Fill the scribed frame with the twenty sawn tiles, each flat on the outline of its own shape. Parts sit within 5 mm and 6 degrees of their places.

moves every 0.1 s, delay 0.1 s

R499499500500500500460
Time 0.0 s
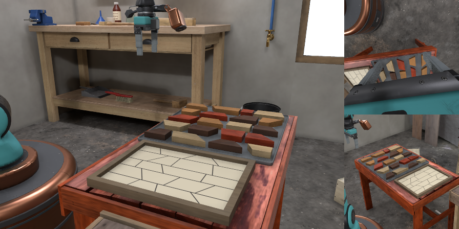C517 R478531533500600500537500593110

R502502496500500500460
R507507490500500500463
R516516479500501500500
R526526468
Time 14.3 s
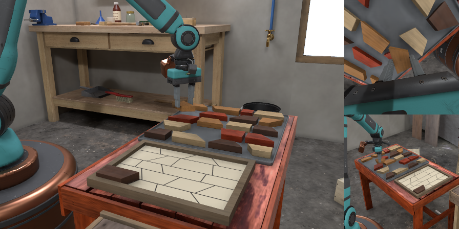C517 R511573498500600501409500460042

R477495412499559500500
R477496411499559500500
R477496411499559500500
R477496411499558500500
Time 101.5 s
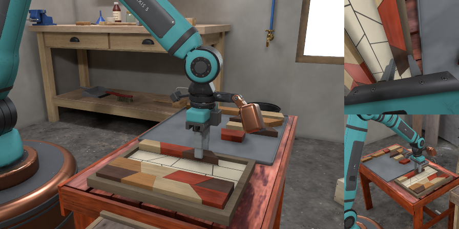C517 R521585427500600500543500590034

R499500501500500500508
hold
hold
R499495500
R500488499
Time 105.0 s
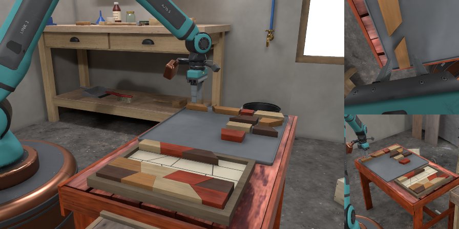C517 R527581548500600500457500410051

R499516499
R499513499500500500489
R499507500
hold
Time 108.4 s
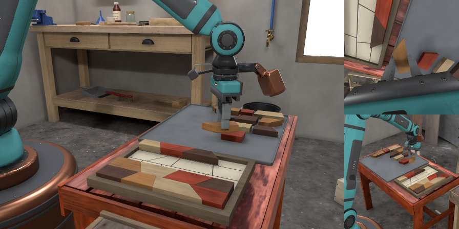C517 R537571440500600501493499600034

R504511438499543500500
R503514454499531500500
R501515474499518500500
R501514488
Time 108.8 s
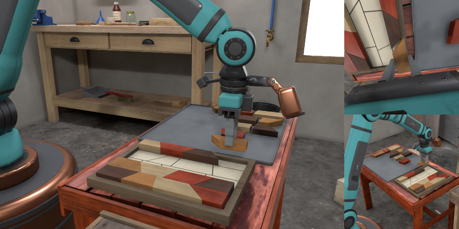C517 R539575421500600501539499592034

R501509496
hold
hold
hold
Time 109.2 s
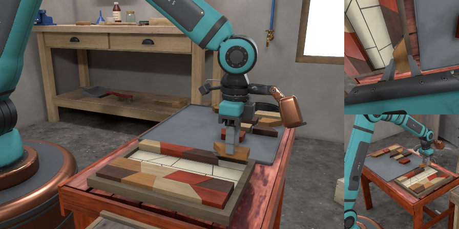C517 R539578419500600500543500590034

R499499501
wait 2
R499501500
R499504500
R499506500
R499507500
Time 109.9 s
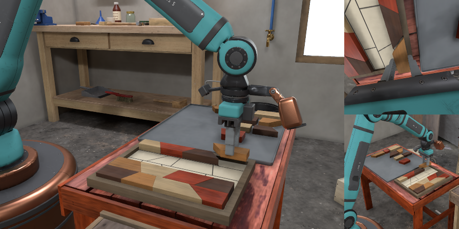C517 R539579419500600500543500591034

R498506500
R497506500
R497506500
R498506501
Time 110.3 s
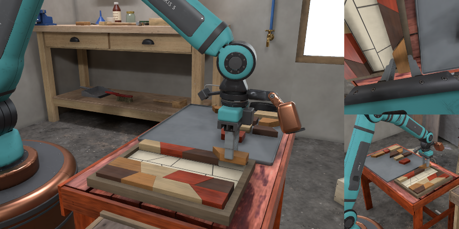C517 R538582419500600500542500591034

R499507501
R500507501
R500505501
hold
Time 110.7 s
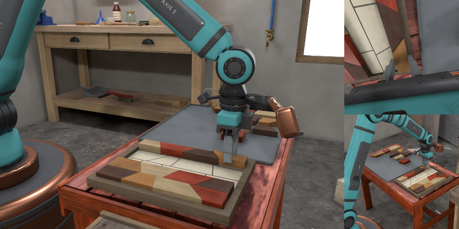C517 R538585419500600500543500590034

R500500501
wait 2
R500499501500500500510
R500499501500500500508
hold
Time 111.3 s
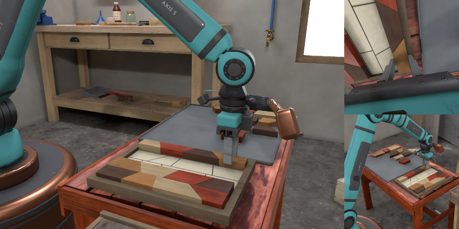C517 R538585419500600500543500590044

hold
R499495500
R499489499500500499500
R500482503500496499525
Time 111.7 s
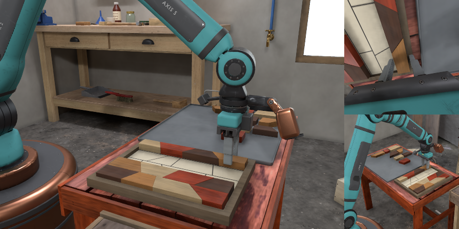C517 R538585419500600500543500590042

R503477510500489499500
R507476522499477500500
R512478536499463500500
R517482548499450500500
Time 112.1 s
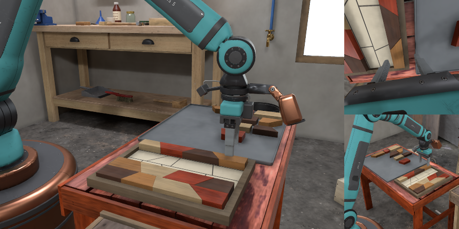C517 R540578423501600500529500596067

R520485556500441500500
R521488560500436500500
R522491562500435500500
R522493562500434500500
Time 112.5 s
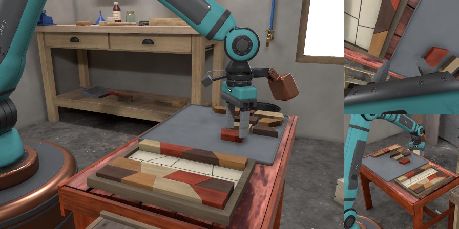C517 R546574441501600499465501594067

R522495562501434501500
R522496562501434501500
R522497562501435501500
R522498562500435500500
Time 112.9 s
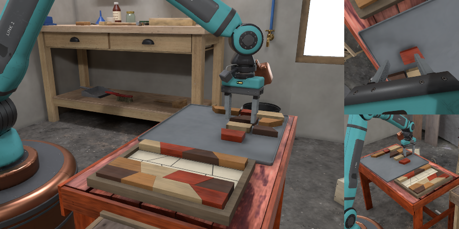C517 R553573461500600499411501545067

R522498562500435500500
R522500562500434500500
R522502562500434501500
R521504560501436500500
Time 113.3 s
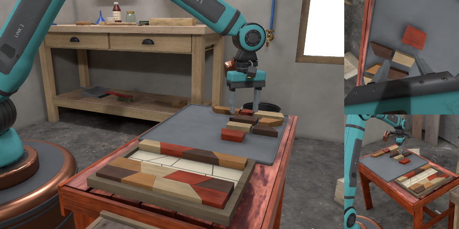C517 R560573481501600499404500473067

R520507558501438500500
R517511550501446500500
R514515540500458500500
R509518526500473500500
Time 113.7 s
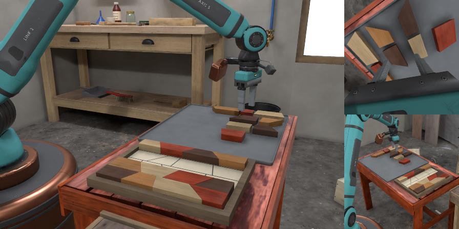C517 R566575500501600500442500419067

R504516514500486500500
R501512505
R499506500
hold
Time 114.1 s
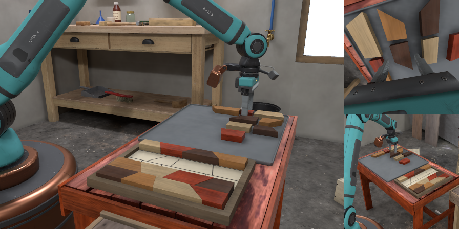C517 R568581505500600500457500410067

hold
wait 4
R499497499
hold
hold
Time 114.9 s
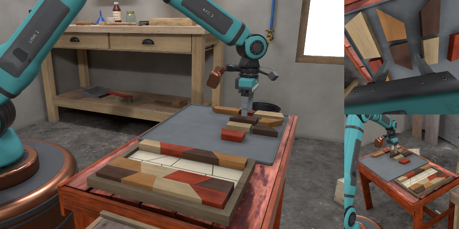C517 R568581505500600500457500410067

R499505500
R500511500
R500514500
R500511500500500500489
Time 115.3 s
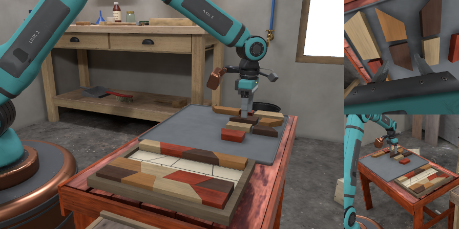C517 R568583505500600500457500410067

R499506500
hold
R499500500
R499499500500500500484
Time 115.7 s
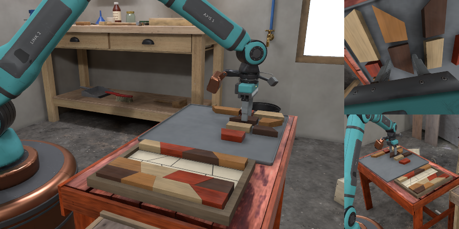C517 R568586505500600500457500410056

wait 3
R499498500
R499493500
R499487500
R499480499
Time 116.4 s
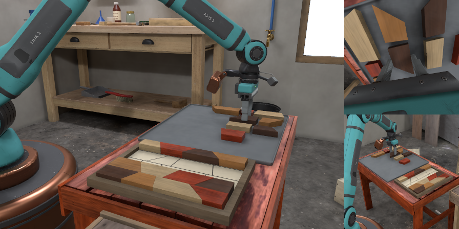C517 R568586505500600500457500410050

R498476498501501500500
R492476494501507500500
R484477487500516500500
R470479475500530500500
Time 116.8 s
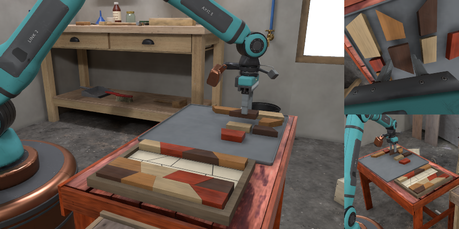C517 R567579504500600500454500411050

R457482464500544500500
R447485455500555500500
R440488451500561500500
R438490448500564500500
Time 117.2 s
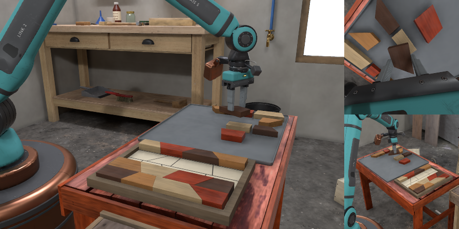C517 R554574492500600500418500443050

R437492448500565500500
R437493448500566500500
R436495448500566501500
R436495448500566501500
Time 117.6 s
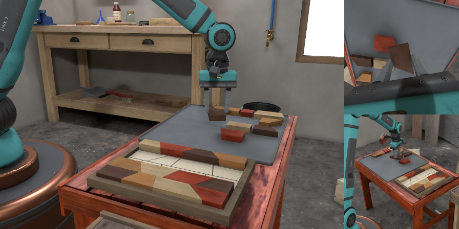C517 R534572475501600500401501513050

R436496447500566500500
R437496447499566500500
R437497447499565500500
R437498448499565501500
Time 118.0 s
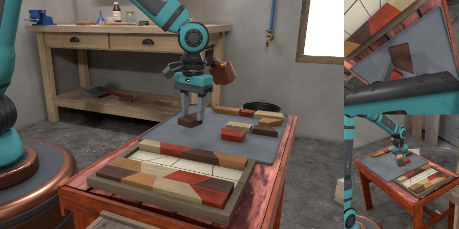C517 R514571458500600501436500577050

R437500448500565501500
R439503450499563501500
R443505453499559500500
R454509462499548500500
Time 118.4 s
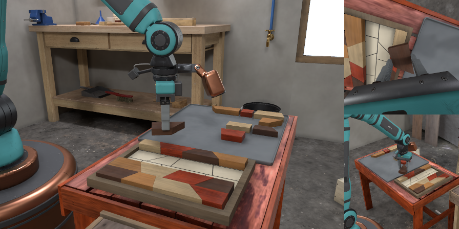C517 R495571441500600501504499600050

R466512472499535500500
R480514483499520501500
R491513492
R497509497
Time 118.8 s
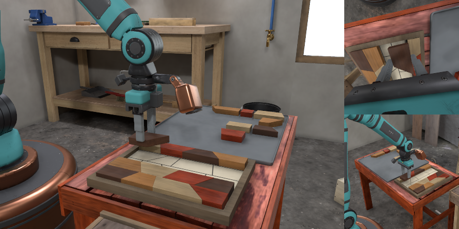C517 R484576432500600500542500591050

hold
hold
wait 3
R500499501
hold
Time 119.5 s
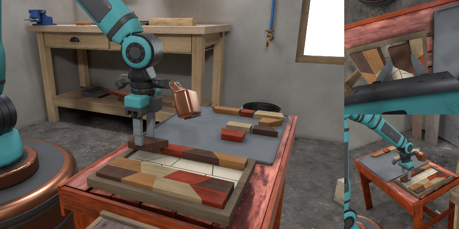C517 R484577432500600500542500591050

hold
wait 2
R500502500500501499500
R500506500
R500511500
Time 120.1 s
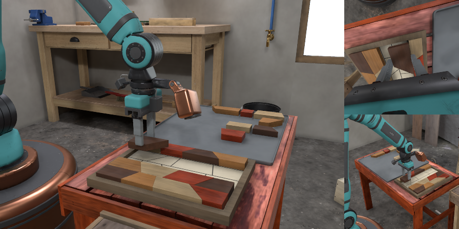C517 R484578432500600500543500591050

R500515500
R499514502
R498510503
R498505504
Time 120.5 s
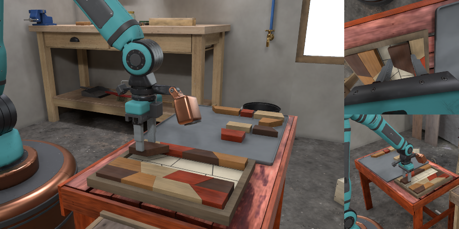C517 R484582432500600500543500590050

hold
hold
hold
R499499501500500500510
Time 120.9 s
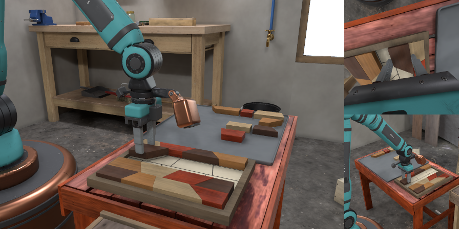C517 R484584433500600500543500590050

R499499501500500500508
hold
hold
R500498500
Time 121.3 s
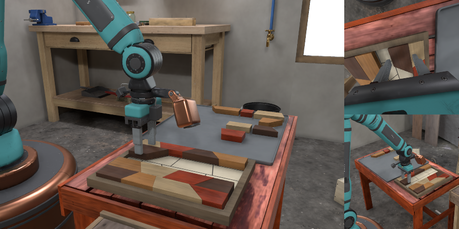C517 R484584433500600500543500590058

R500492499
R501486499499499499509
R507480504499493499500
R517478511499484499500
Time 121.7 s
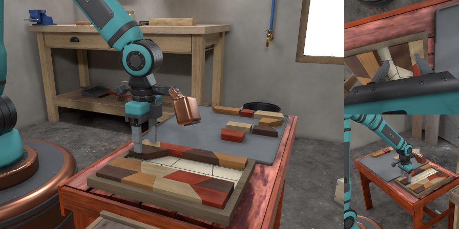C517 R484581433501600499543500590067

R534480522500469500500
R550483531500455501500
R563486539500444501500
R569489543500438500500
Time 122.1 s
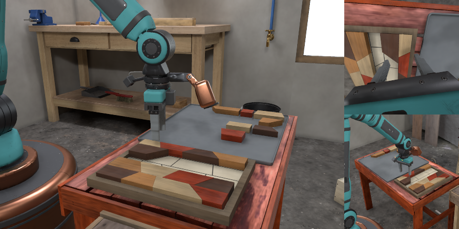C517 R495575440501600499509501600067

R572492545500436500500
R573494546501435500500
R574495547501434500500
R574497547501434500500
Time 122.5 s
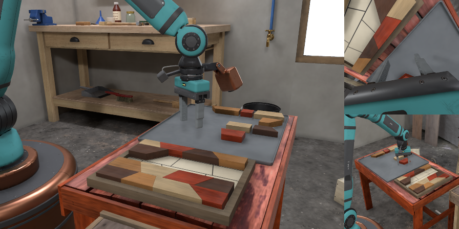C517 R518573454500600499441501581067

R574498546501434500500
R574498546500434500500
R574499546500434500500
R574500546500434500500
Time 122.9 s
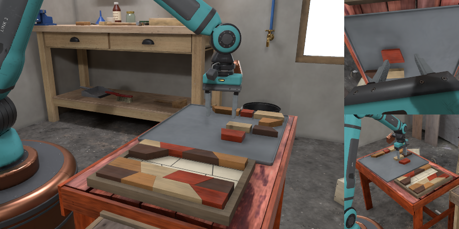C517 R542572470500600499402500519067

R573502545501434500500
R573503545501435500500
R570506544501437500500
R565509541500441499500
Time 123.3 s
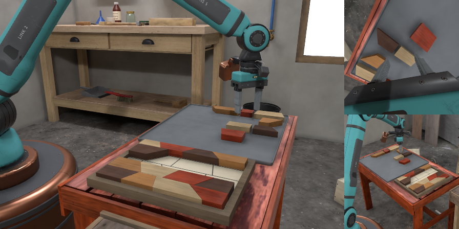C517 R566573485500600500415500448067

R553513533500452499500
R539516524500465499500
R522516514500480500500
R510514507500490500500
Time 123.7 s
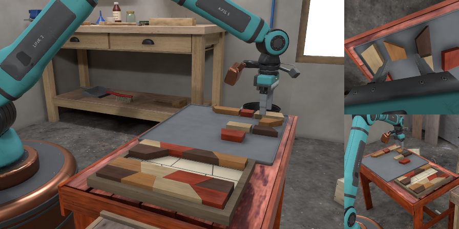C517 R583578496500600500452500412067

R502509502
hold
hold
hold
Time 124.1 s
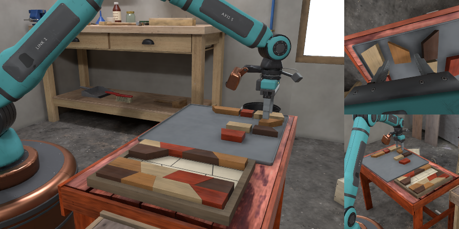C517 R584581497500600500457500410067

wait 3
R499497499
hold
hold
R499505500
R499511501501500500500
R499514501
